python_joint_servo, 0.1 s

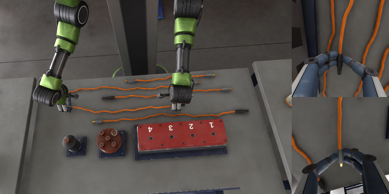R joints 24 -1 73 -10 -104 -16, 353 -359 39, 11 -3 -99, 99 -13 11, 11, tips 0 -14 143, 12 14 145, -12 14 145. L joints -9 0 72 5 -106 10, 386 169 40, 11 2 -99, -99 -2 -11, 10, tips 0 13 143, 12 -14 145, -12 -14 145. Torso joints 843. Base. Camera 780 28 1040, -41 0 -91, 6 100 -3
right.servo_j([0.418, -0.015, 1.276, -0.171, -1.823, -0.272])
right.gripper.move(0.011)
right.move_thumb(0.000, -0.014, 0.143)
right.move_index(0.012, 0.014, 0.145)
right.move_middle(-0.012, 0.014, 0.145)
left.servo_j([-0.153, 0.003, 1.259, 0.089, -1.843, 0.179])
left.gripper.move(0.010)
left.move_thumb(0.000, 0.013, 0.143)
left.move_index(0.012, -0.014, 0.145)
left.move_middle(-0.012, -0.014, 0.145)
torso.move(0.843)
base.move(0.000, 0.000, 0.000)

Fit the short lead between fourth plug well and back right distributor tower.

right.servo_j([0.514, -0.083, 1.476, -0.022, -1.904, -0.298])
right.gripper.move(0.000)
right.move_thumb(0.000, 0.009, 0.131)
right.move_index(0.012, -0.007, 0.136)
right.move_middle(-0.012, -0.006, 0.137)
left.servo_j([-0.059, -0.105, 1.502, 0.223, -1.867, 0.195])
left.gripper.move(0.000)
left.move_thumb(0.000, -0.009, 0.131)
left.move_index(0.012, 0.005, 0.137)
left.move_middle(-0.012, 0.007, 0.135)
